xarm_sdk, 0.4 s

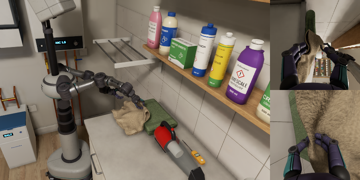R 460 -436 95, 55 -32 -77, -82 0 -58, 7, tips 0 -13 97, 8 5 96, -8 4 96. L 414 -193 55, 63 -78 -4, -6 -10 99, 36, tips 0 24 96, 8 -23 97, -8 -24 97. Camera -66 -1328 843, 40 76 -51, 90 -43 6
right.set_servo_cartesian([460.0, -435.7, 95.0, -143.1, -15.1, -101.0])
right.set_gripper_position(67)
right.move_thumb(0.0, -13.4, 97.1)
right.move_index(7.6, 4.9, 95.7)
right.move_middle(-7.6, 3.9, 96.0)
left.set_servo_cartesian([413.7, -193.2, 55.4, 92.2, -6.3, 38.8])
left.set_gripper_position(372)
left.move_thumb(0.0, 24.2, 96.0)
left.move_index(7.6, -23.5, 96.6)
left.move_middle(-7.6, -23.5, 96.6)

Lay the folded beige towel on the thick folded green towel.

right.set_servo_cartesian([492.2, -459.2, 99.4, -131.2, -17.8, -104.9])
right.set_gripper_position(6)
right.move_thumb(0.0, 13.8, 80.4)
right.move_index(7.6, -12.3, 86.3)
right.move_middle(-7.6, -14.9, 85.2)
left.set_servo_cartesian([413.9, -193.4, 55.1, 92.2, -6.3, 38.8])
left.set_gripper_position(369)
left.move_thumb(0.0, 24.5, 96.2)
left.move_index(7.6, -23.4, 96.6)
left.move_middle(-7.6, -24.2, 96.4)
